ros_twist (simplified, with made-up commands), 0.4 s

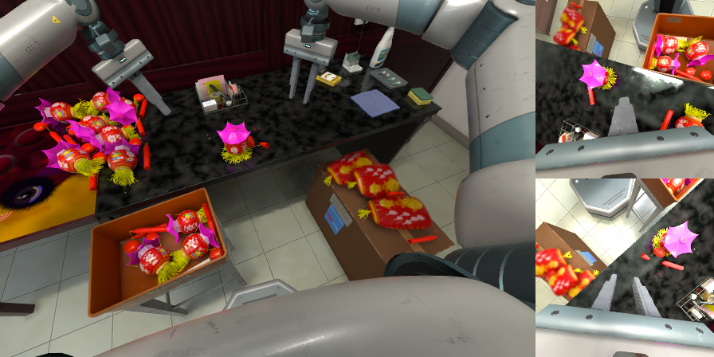R 671 -257 233, -1 7 -100, 67 74 5, 38. L 702 159 233, -10 -32 -94, -57 80 -21, 0. Camera 127 -18 614, 55 -14 -82, -24 -97 0

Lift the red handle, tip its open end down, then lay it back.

right_twist: {linear: {x: 0.072, y: 0.093, z: -0.038}, angular: {x: 0.06, y: 0.03, z: -0.69}}
right_gripper: {position: 0.038}
left_twist: {linear: {x: 0.020, y: -0.030, z: -0.013}, angular: {x: -0.28, y: 0.19, z: 0.55}}
left_gripper: {position: 0.000}
